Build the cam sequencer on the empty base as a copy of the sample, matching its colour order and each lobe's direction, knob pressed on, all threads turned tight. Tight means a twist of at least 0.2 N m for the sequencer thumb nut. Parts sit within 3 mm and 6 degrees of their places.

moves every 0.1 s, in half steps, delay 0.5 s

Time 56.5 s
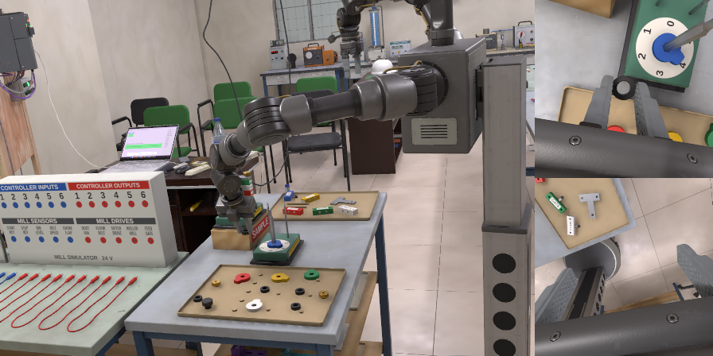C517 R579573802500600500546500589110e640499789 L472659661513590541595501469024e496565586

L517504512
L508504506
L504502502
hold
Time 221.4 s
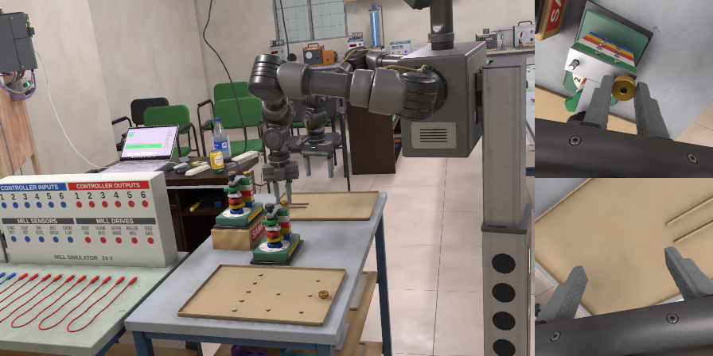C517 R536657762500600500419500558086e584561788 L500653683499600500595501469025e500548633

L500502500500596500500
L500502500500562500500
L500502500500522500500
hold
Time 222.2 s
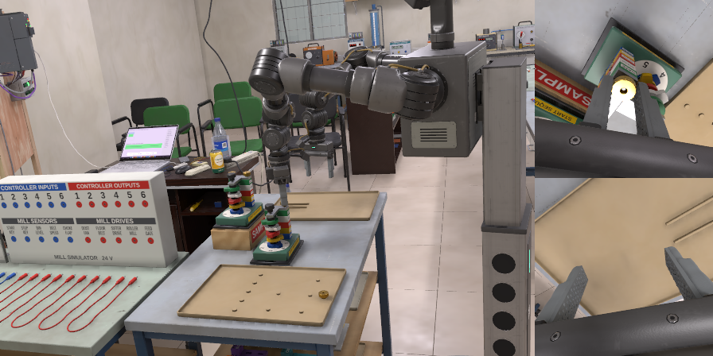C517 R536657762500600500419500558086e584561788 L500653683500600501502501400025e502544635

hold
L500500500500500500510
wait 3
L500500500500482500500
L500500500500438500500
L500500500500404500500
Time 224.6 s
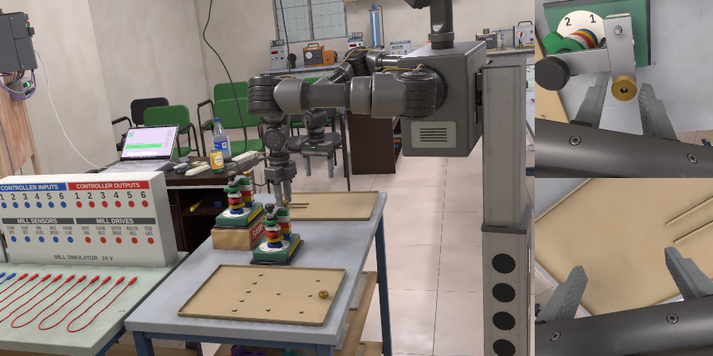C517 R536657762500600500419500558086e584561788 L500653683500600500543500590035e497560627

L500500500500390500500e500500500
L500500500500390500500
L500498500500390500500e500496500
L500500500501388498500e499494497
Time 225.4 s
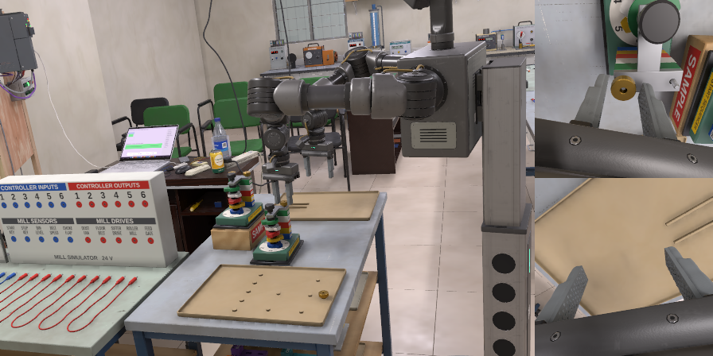C517 R536657762500600500419500558086e584561788 L500654683500600500406500534035e497560628

L500500500500450500500
hold
hold
L503500499500500500474
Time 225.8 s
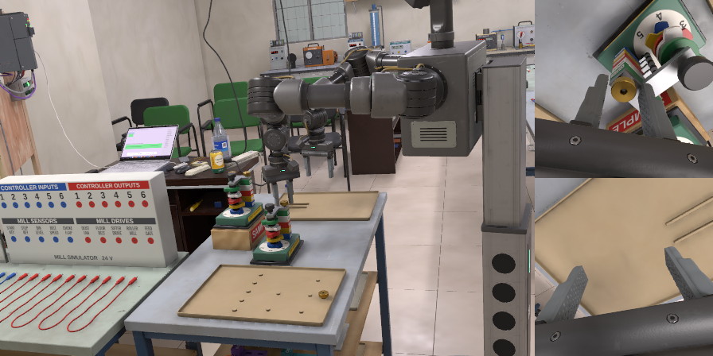C517 R536657762500600500419500558086e583560788 L500653683500600500412500453035e497560628

hold
L500500500
hold
hold
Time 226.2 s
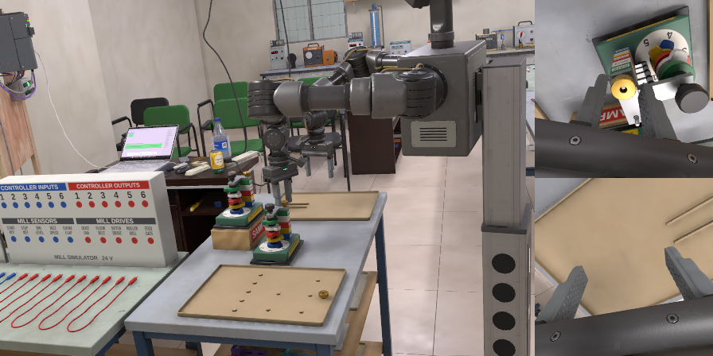C517 R536657762500600500419500558086e583561788 L500653683500600500424500434035e497561627

hold
hold
hold
L500500500500546500500e501484503
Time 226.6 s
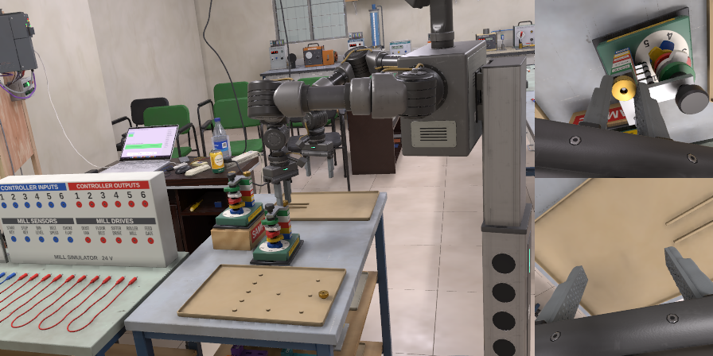C517 R536657762500600500419500558086e584561788 L500654683500600500425500434024e497561627

L500500500500594500500
L500500500500610500500
L500500500500608500500e504478506
L500500500500610500500
L500500500500610500500
L500500500500612500500e506476511
L500500500500610500500
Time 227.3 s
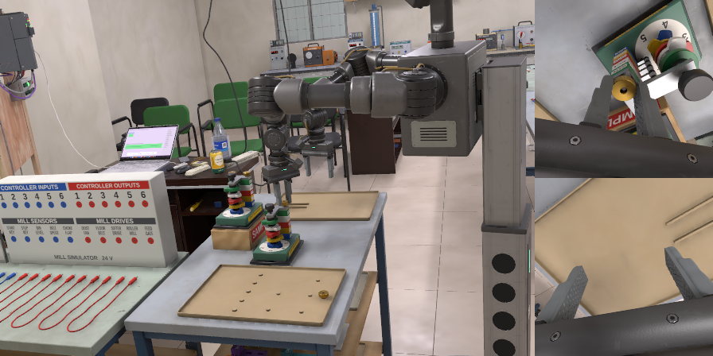C517 R536657762500600500419500558086e584561788 L500654683500600500404500473024e497558628

L500500500500612500500
L500500500500612500500e509476515
L500500500499612502500
L500500500499610502500e504490506
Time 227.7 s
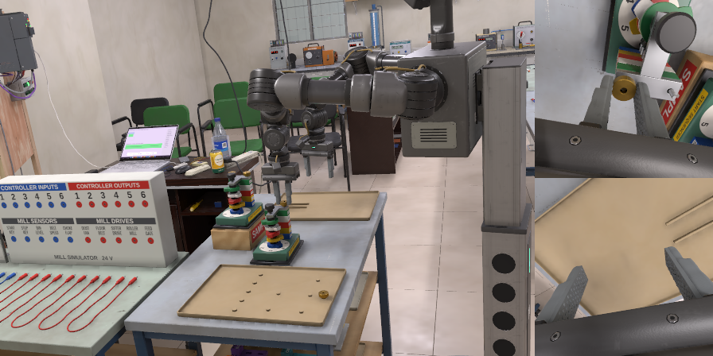C517 R536657762500600500419500558086e584561788 L500654683500600500415500552024e498553630

L500500500500612500500
L500500500500610500500e499502497
L500500500500612500500
L500500500500612500500e497508497
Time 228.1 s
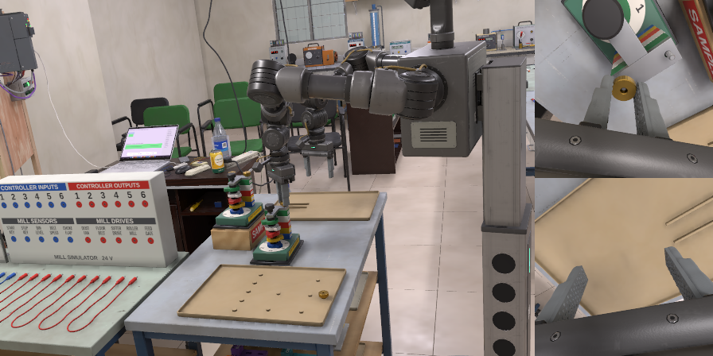C517 R536658762500600500419500558086e584561788 L500654683500600500481500598024e500548633

L500500500500610500500
L500500500500610500500e501498503
L500500500500612500500e501498503
L500500500500612500500e499502497
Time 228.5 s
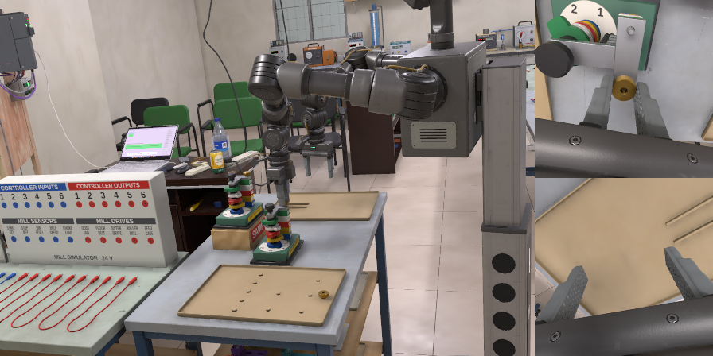C517 R536657762500600500419500558086e584561788 L500654683500600500560500580024e500548633

L500500500500610500500e500502500
L500500500500610500500e500500500
L500500500500612500500e500500500
L500500500500612500500
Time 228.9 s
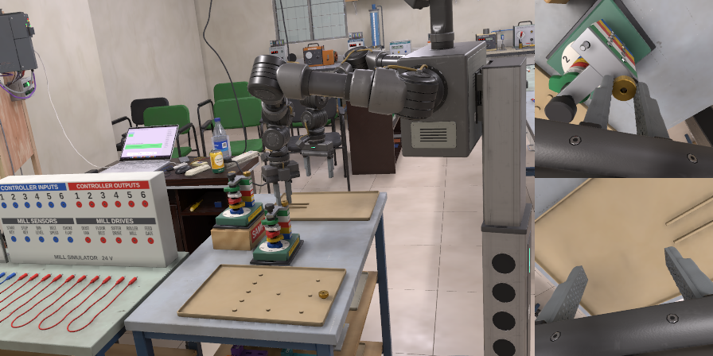C517 R536657762500600500419500558086e584561788 L500654683500600500600500510024e500548633

L500500500500610500500
L500500500500604500500
L500500500500566500500
hold
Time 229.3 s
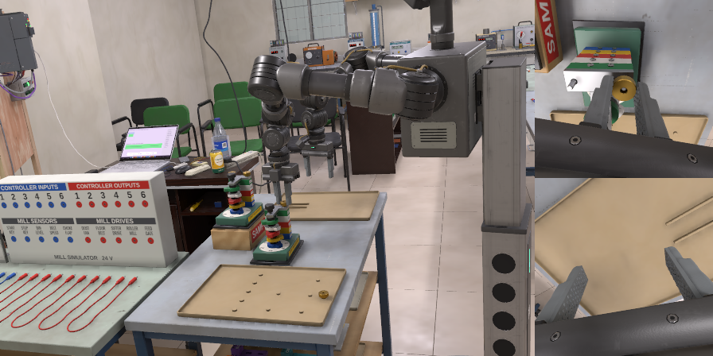C517 R536657762500600500419500558086e584561788 L500654683500600500575500433024e500548633

hold
L500500500500500500500
L500500500500500500510
hold
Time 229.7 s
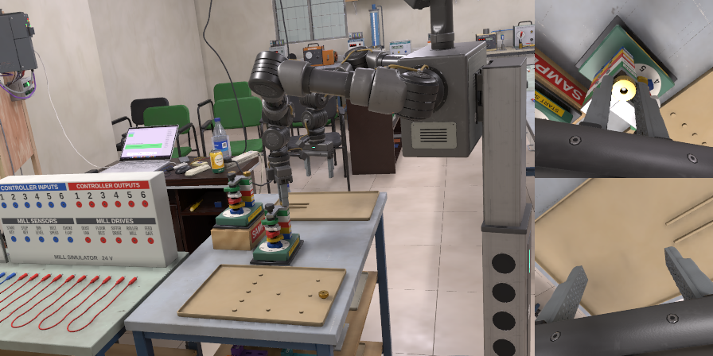C517 R536657762500600500419500558086e584561788 L500654683500600500507500400024e501545635

hold
hold
hold
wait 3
L500500500500492500500
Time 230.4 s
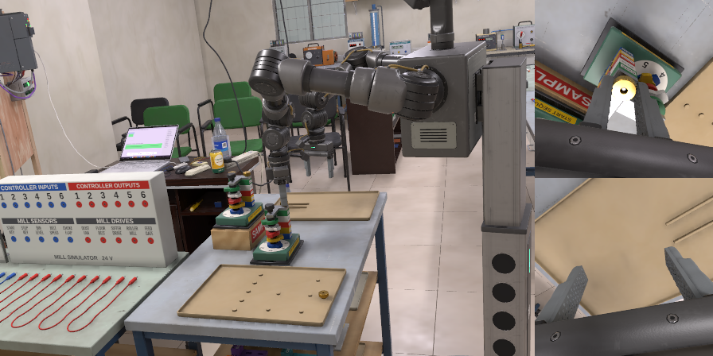C517 R536657762500600500419500558086e584561788 L500654683500600500503500400024e501545635

L500500500500454500500
L500500500500414500500
L499500497500394500500
L501500498500388500500
L500500500500386500500e493520491
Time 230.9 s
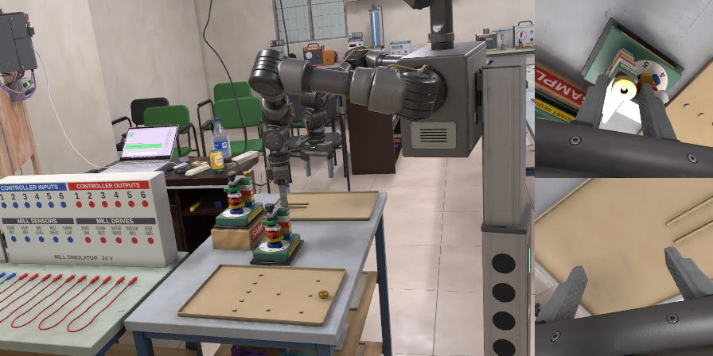C517 R536657762500600500419500558086e584561788 L500654683500600500504500400034e501545635

L500500500500386500500
L500500500500390500500
L500500500500390500500
L500500500500390500500
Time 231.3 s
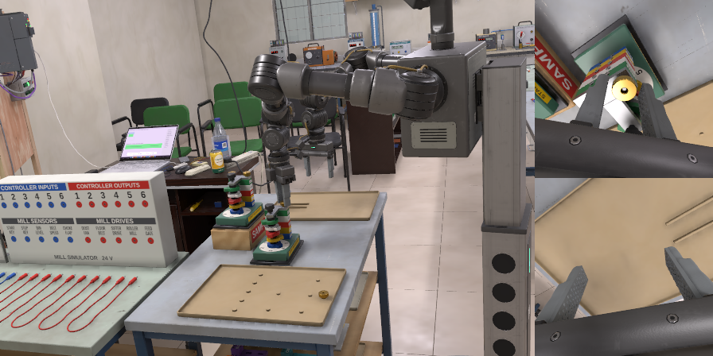C517 R536657762500600500419500558086e584561788 L500654683500600500562500421034e499550632

L500500500500388500500
L500500500500388500500e498514495
L503500499500390500500
L502500501500390500500
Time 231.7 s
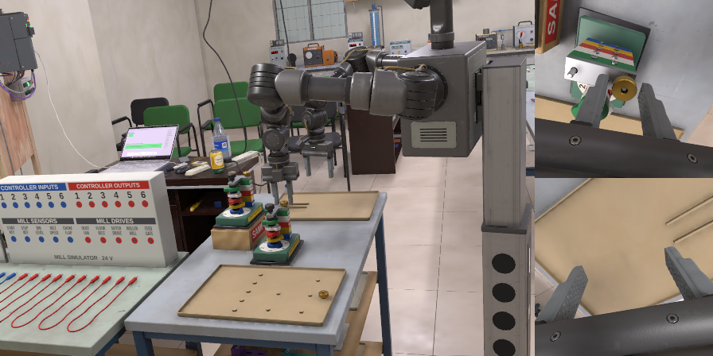C517 R536657762500600500419500558086e584561788 L500654683500600500599500484034e498553630

L500500500498388499500e499506502
L498500499498388499500
L500500500500388500500e500506500
L503502499500388500500e500496500
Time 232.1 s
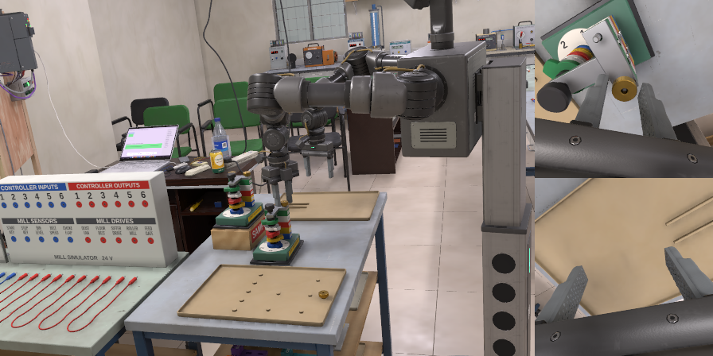C517 R536658762500600500419500558086e584561788 L500654683500600501572500569034e497558628

L500498500500390500500
L500498500500390500500e500494500
L501500498500388500500
L502498501500388500500e500500500
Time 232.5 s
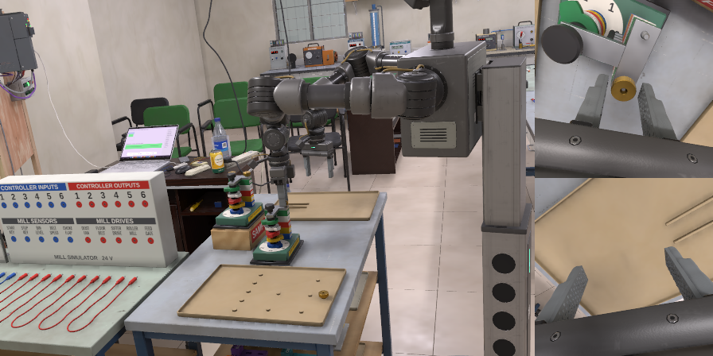C517 R536657762500600500419500558086e584561788 L500654683500600500497500600034e497561628

L500502500500388500500e502496505
L499498502500388500500
L500500500500388500500e501496503
L501500498500388500500
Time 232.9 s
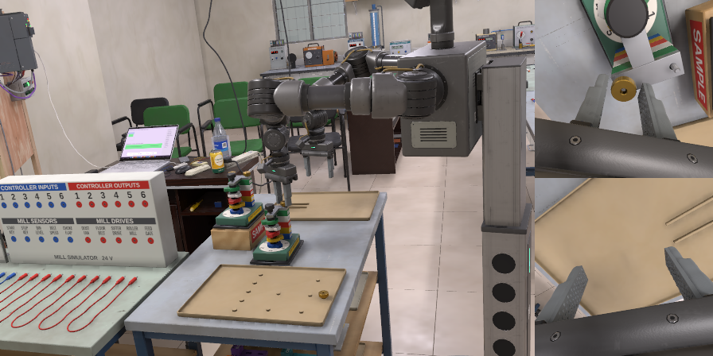C517 R536658762500600500419500558086e584561788 L500654683500600500424500565034e497560628

L500498500500396500500e500506500
L501502498501434498500
L500500500
hold
